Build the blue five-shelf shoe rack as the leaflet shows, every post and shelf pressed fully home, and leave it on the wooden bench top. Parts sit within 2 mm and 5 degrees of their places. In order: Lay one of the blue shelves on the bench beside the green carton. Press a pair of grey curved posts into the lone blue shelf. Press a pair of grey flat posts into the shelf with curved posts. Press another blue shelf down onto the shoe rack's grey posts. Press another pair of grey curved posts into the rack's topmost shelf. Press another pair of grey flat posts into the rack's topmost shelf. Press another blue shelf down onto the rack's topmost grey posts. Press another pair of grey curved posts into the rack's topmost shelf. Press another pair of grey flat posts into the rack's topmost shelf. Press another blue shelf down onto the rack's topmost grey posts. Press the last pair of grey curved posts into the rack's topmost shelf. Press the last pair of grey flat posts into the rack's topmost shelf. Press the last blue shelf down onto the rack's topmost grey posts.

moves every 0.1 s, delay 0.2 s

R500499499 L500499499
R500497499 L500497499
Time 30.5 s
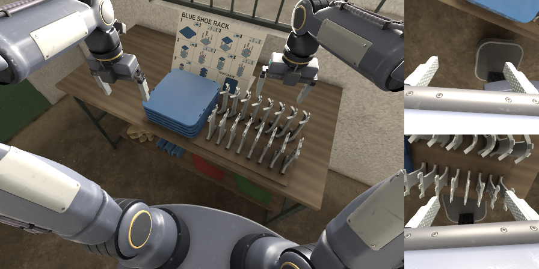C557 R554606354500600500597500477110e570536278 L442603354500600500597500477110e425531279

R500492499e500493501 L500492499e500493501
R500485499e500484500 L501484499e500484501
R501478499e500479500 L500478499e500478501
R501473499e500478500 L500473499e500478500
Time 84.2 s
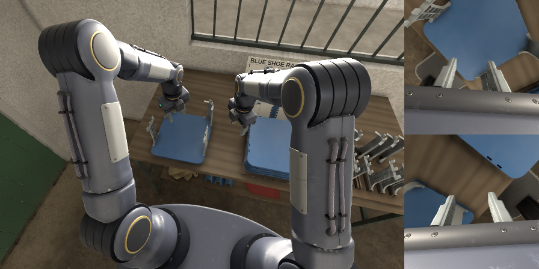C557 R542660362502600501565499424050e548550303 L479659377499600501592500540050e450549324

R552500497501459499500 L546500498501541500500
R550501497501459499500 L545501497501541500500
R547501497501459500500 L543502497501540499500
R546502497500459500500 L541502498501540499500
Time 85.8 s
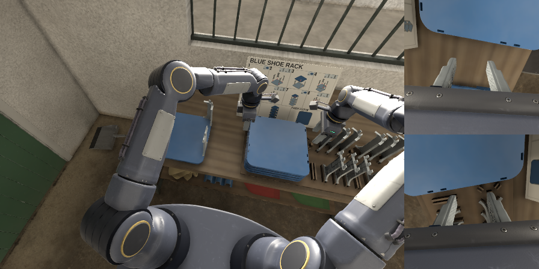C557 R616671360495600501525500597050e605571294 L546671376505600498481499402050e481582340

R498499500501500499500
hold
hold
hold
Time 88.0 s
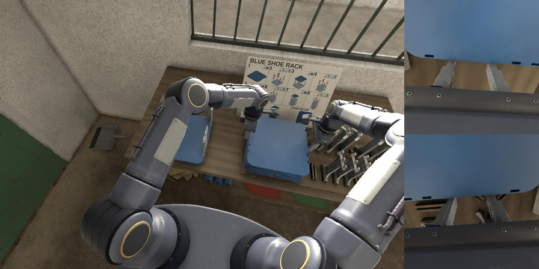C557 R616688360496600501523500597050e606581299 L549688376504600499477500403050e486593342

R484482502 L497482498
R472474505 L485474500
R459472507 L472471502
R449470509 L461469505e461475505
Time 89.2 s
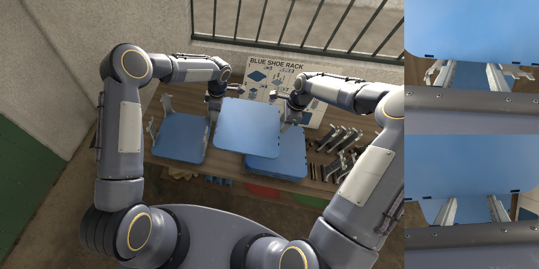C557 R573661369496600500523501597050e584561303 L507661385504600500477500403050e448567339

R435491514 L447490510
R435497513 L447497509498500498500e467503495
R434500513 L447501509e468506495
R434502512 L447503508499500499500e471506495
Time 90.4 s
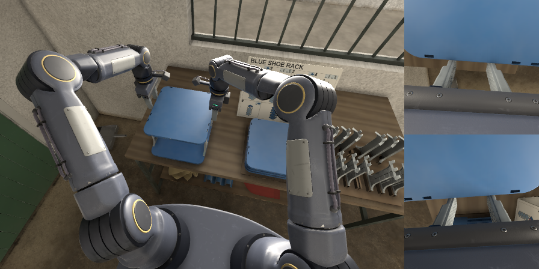C557 R508660383496600499522501598050e547573319 L441660398504600499478499402051e417568330

hold
R496499498 L509500497
R498500497500501502500 L511501496498501498500
hold
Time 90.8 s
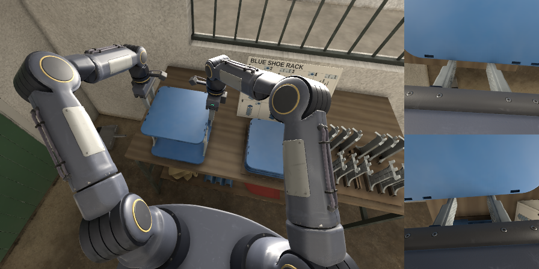C557 R508660383496600499522501598050e547573319 L441660398504600499478500402051e417568330

L509499497
hold
hold
R495504499 L508505497
R495510499 L508511497
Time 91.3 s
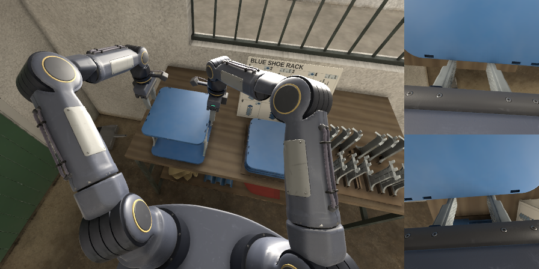C557 R509661382496600499522502597050e547573319 L442660397504600498478499402051e417569331

R494511500 L508512497
R494507500 L507508497
hold
L508500497
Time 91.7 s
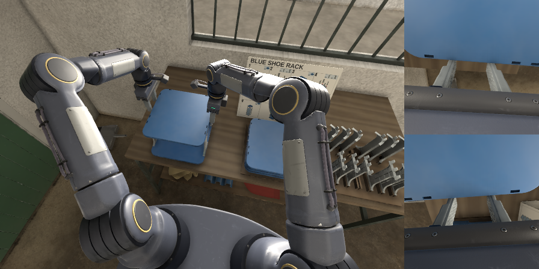C557 R509666382496600498522502597050e547575320 L442665397504600498478498403051e417571332

hold
hold
R493503500 L509503497
R491508500 L511509496
R491511500 L511512496
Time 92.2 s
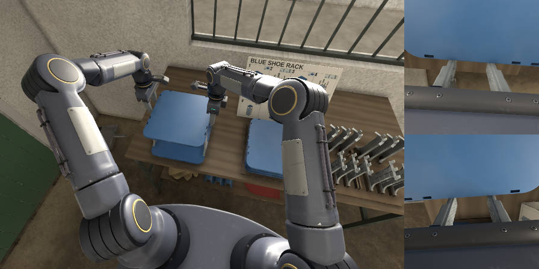C557 R509666382496600499522502597050e547576320 L442666397504600498478498403051e417571333

R491510500 L511511497
R491508500 L511509497
hold
hold
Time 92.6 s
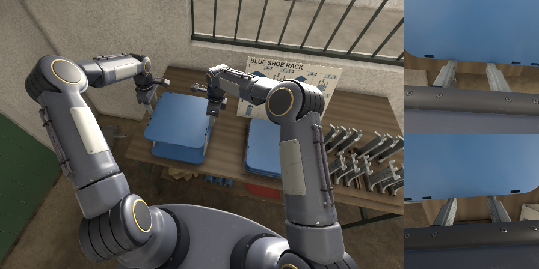C557 R509670383497600499522502598050e546578322 L442669398503600498478499402050e417573335

L511504496
R492503499 L510503496
R497502499 L504502498
R502499498 L497499500
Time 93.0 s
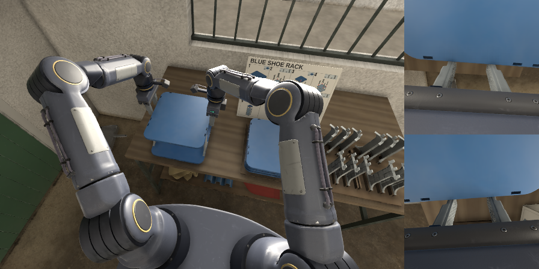C557 R509670383496600499522502597050e546578322 L442670398503600498478498402050e417573334

R506492498 L493491501
R508482498501501501538 L493481500501500499538
R509474498501506501500 L500474497501499500500
R510473499500513500500 L507473494500497500500
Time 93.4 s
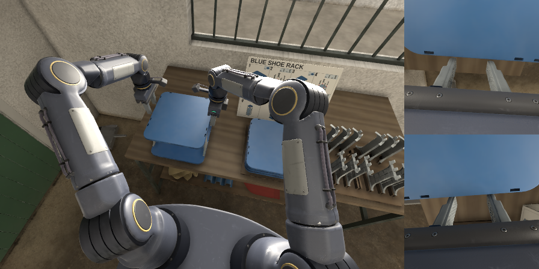C557 R511666382494600500523502597050e549575320 L440665398505600498478499403052e416572332

R511479502500524499500 L516478492500494501500
R512486503500533499500 L524485489500492501500
R512491504500538499500 L528491487500491501500
R511493504499539500500 L528492487500491501500e509492498
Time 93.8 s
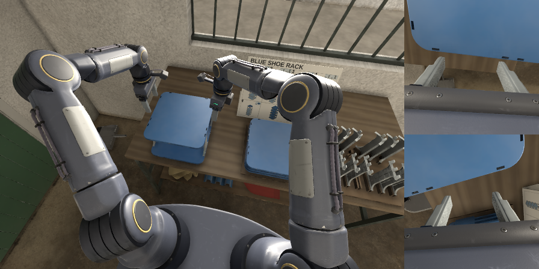C557 R515659383495600502552501585082e550569317 L446658395505600498485499401088e418566330

R509494505499539500500 L526494487500491501500
R509495505500540499500 L525495487500491501500
R508496505500540499500 L525496487500491500500
R507497505499539500500 L524497487500491500500
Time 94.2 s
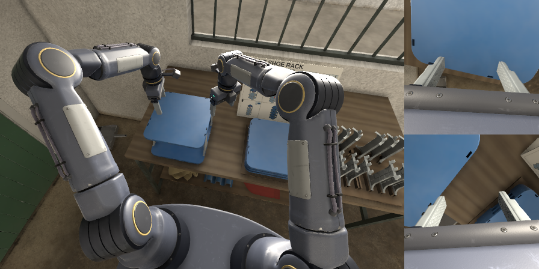C557 R519656386497600503591501542088e547567316 L457655390503600499499499400088e423561328

R507498505499540500500 L523498488501491501500
R506499505499540500500 L523499488501491501500
R506500505500539500500 L523500487500491501500
R507502505499539500500 L523501488500491501500
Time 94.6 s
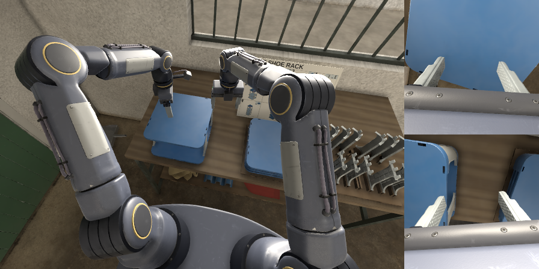C557 R521655388499600502599501485088e543568316 L466655385503600500512500401088e427558328

R508503504499540500500 L525503487500491501500
R509504504499540500500 L527504487500491501500
R513505503500539500500 L530506486500491501500
R517507502500536500500 L532507486500491500500
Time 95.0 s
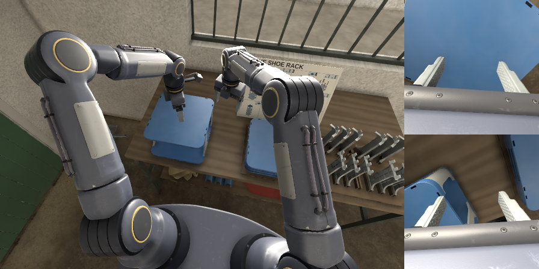C557 R524657391500600501574500432088e540571318 L477656380501600500526500403088e434556328

R518507500500529501500 L531506487500493500500
R516505499500520501500 L524505491500495500500
R510502499500511500500 L513503494
hold
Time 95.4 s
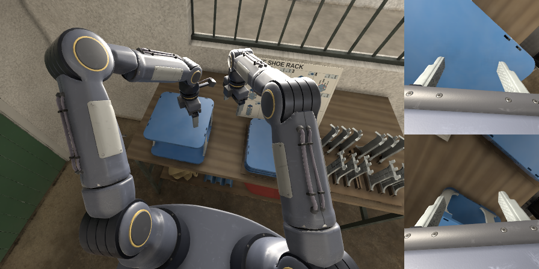C557 R532660391500600500537500407088e541572318 L489659375501600500536500407088e441556330

hold
hold
hold
hold
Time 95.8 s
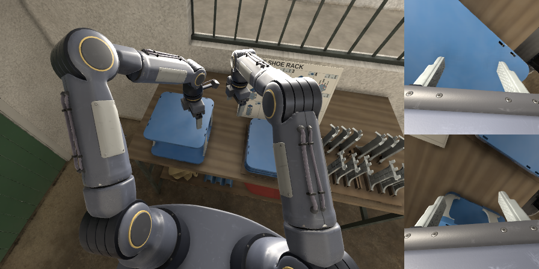C557 R532660392500600500536500407088e542573319 L489659375501600500536500407088e442556330

R501500498 L502499499
R502500498
hold
hold
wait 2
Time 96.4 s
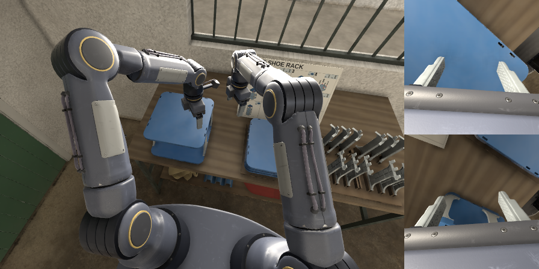C557 R532660391500600500536500407088e542572318 L490659375501600500536500407088e442556331

B504495493
B510487481
B517478467
B522469455
L502499499500500501500 B528461443
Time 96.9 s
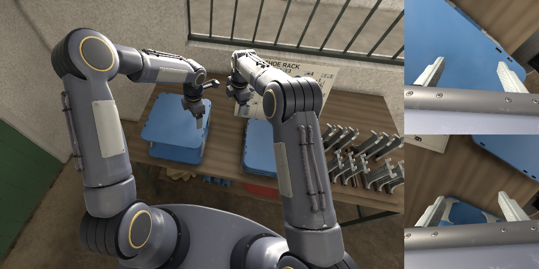C557 R533660392501600500536500407088e546573319 L490659376501600500536500407088e446556333

B532455434
B534451429
B535448426
B536447423
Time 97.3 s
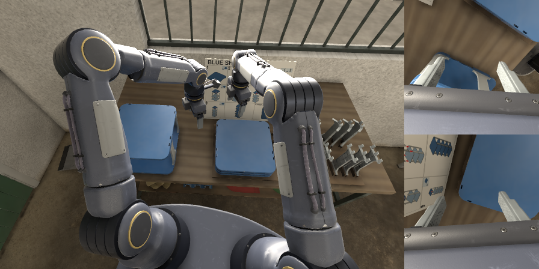C557 R533660391500600500536500407088e547573318 L490659375500600500536500407088e448556333

B536448424
B533453432
B529458439
B524466449
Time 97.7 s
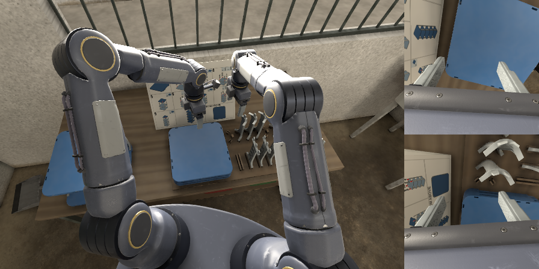C557 R532660391500600500536500407088e546572318 L490659375500600500536500407088e447556333

B519474460
B514482473
B507491487
hold
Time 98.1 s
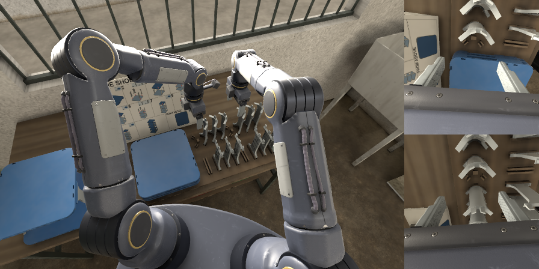C557 R532660391500600500536500407088e542572318 L489659375500600500536500407088e443556331

R498499498
hold
hold
hold
